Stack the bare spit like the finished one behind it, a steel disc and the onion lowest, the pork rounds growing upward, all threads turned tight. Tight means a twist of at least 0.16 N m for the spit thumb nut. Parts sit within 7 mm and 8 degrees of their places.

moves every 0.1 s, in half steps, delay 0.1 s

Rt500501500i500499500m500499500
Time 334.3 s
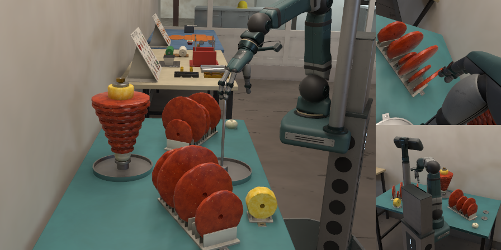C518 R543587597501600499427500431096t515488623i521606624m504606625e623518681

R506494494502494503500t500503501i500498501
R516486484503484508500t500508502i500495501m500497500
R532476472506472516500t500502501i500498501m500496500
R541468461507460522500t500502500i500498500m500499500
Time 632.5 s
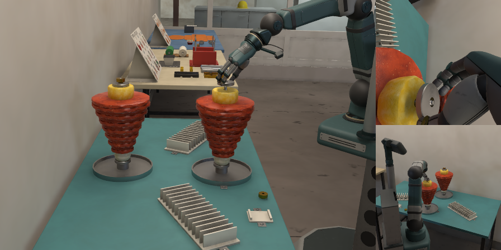C518 R536581619458587525440494420050t515512624i522578625m504574626e654521664

R501518502
R500524500
R500522500t500516498i499492499m500493498
R500514500t500505500i500497500m500498500
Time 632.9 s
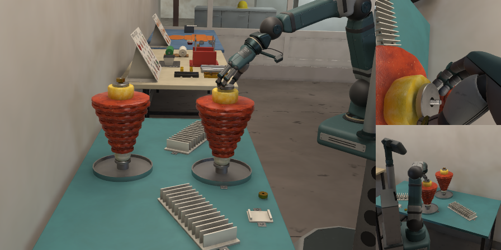C518 R536585619458587525440494420050t515512624i522578625m504574626e653522664

Rt500499500i500501500m500501500
Rt501497500i500503500m500503500
Rt501495500i500505500m500506500
Rt501489500i500511500m500515500
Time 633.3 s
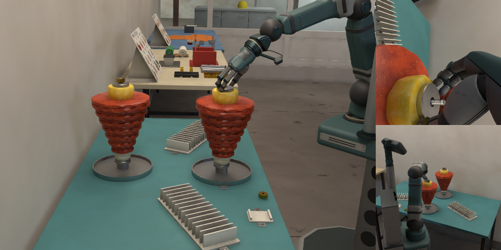C518 R536586619458587525440494420054t514510624i522581625m504576626e653522664

Rt502489500i499509500m500514499
Rt502490500i499505500m500509500
Rt501500500m500503500
Rt500504500
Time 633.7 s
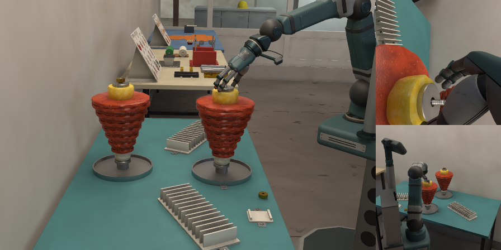C518 R536586619458587525440494420075t515500624i521590626m504590626e653522664

hold
Rt500505500
Rm500499499
R503496498t500501500i500502500m500502499
R519484489498498501500t500499500
R536468481497498499500t500495500i500504500m500505500
R529444486497498499500
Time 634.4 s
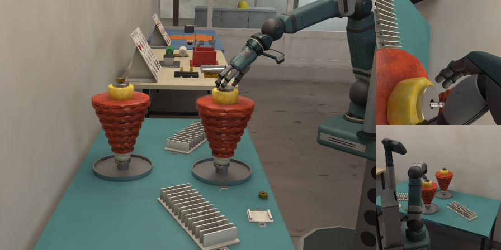C518 R540583617458588523441493420074t515503624i521592626m504592625e656521665

R505430497
R479438509503502501500
R468454517
R474476515503502501500
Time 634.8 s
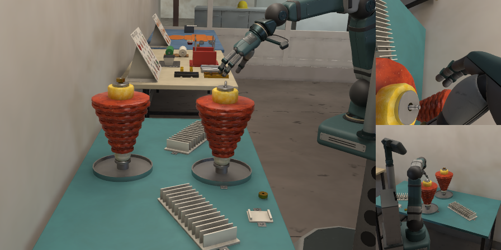C518 R538571618458587524441493420080t515500624i521594626m504594625e656521665

hold
hold
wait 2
Rt500498500i499502500m500494499
Rt500495500i497506500m500474492
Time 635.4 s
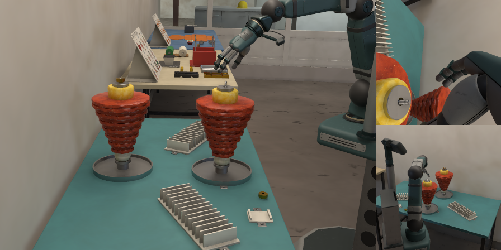C518 R536570619458587525440494420080t515500624i521594626m504594625e655521665

Rt500491500i495510499m501458474
Rt500490499i495509498m502459458
Rm502474459
hold
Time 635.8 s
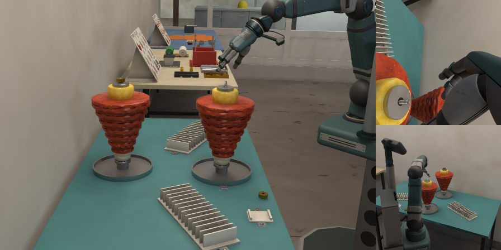C518 R536570619458587525440494420073t515491624i517603625m505554601e655521665

hold
Rm500499496
hold
hold
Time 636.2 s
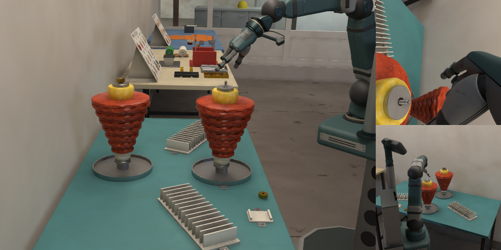C518 R536570619458587525440494420072t515488623i515605624m506543574e655521665

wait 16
R511512483495502496500t500502501i500498501
R521526467492502491500t500505502i500495502
R529538454489504488500t500506501
R533544449488506486500t500504501i500493501
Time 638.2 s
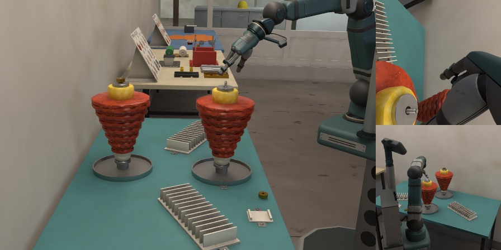C518 R540575613463590521439493421066t515492624i515601625m506543574e655521664

R536548445486506486500t500505500
R537548444487506484500t500505500i500496500
R536548442488506486500i500496500
R536548442488506486500t500504500i500496500
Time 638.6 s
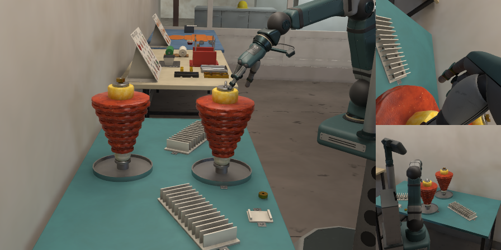C518 R546583604472595515435493425057t515497624i515596626m506543574e655521662

R536546442487506484500t500505500i500496500
R537546444489508483500t500505500i500496500
R536548445490508485500t500505500i500496500
R536548442490506485500t500510500i500491500
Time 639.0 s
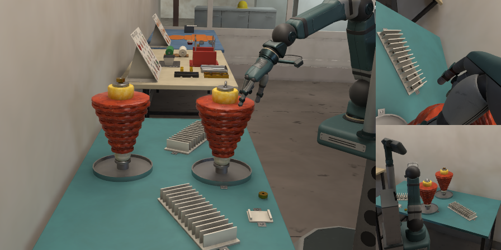C518 R555594591484598508430494429049t515503624i515590626m506543574e652523657

R536552442490506485500t500503500i500498500
R536562445492508484500t500508500i500493500m500500497
R535580448493508486500t500503500i500496500m500500499
R530598451494506487500i500497500m500500501
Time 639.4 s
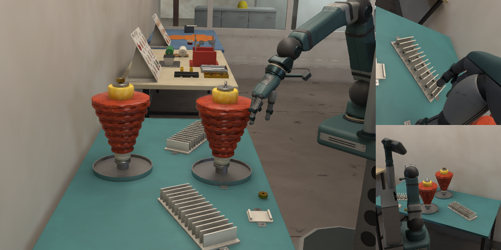C518 R562607580495600503426498433038t515511625i515583626m506544573e649525652

R523612463494504492500t500503500i500496500m500500502
R517620475496504493500t500503500i500496500m500500501
R510622486t500503500i500496500
R504616495t500504500
